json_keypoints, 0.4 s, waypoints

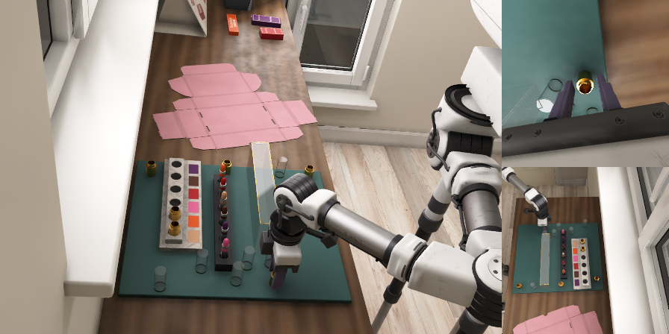R 584 126 842, 0 1 -100, -2 100 1, 36. Base. Camera 803 848 1723, -14 -76 -63, -99 7 13
{"arm": {"points": [583.9, 124.2, 962.0, 584.8, 97.6, 841.7, 583.9, 153.4, 842.3]}, "base": [0.0, 0.0, 0.000]}

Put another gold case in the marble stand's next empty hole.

{"arm": {"points": [583.7, 124.2, 962.0, 584.4, 115.5, 841.9, 584.1, 135.5, 842.1]}}
